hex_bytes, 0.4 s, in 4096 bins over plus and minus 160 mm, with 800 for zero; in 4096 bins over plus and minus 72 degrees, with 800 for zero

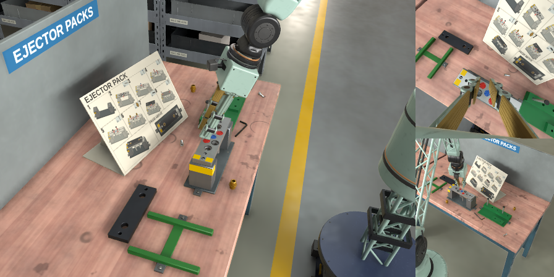R 36 660 874, -34 94 -3, -10 0 100, 29. Camera 821, 4 63 78, 100 -6 0

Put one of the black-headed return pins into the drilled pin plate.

788C637E67C68008A5CF6
